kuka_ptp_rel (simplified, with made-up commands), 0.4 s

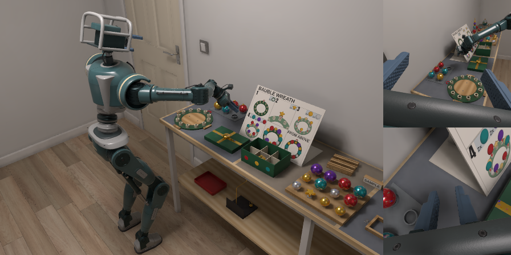R joints 92 50 -108 95 -136 75 98, 590 -357 944, 53 -45 -72, -64 -77 0, 26. L joints 16 45 44 132 -62 80 -30, 324 264 1254, 51 -86 -7, -83 -46 -32, 110. Torso joints 407. Base. Camera -605 -1640 1915, 48 70 -53, 80 -59 -6

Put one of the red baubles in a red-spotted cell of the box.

R: PTP_REL {A1 -0.85, A2 -12.36, A3 0.16, A4 -12.90, A5 2.88, A6 -7.90, A7 -7.37}
L: PTP_REL {A1 0.07, A2 0.09, A3 -0.03, A4 -0.01, A5 0.02, A6 -0.04, A7 0.07}
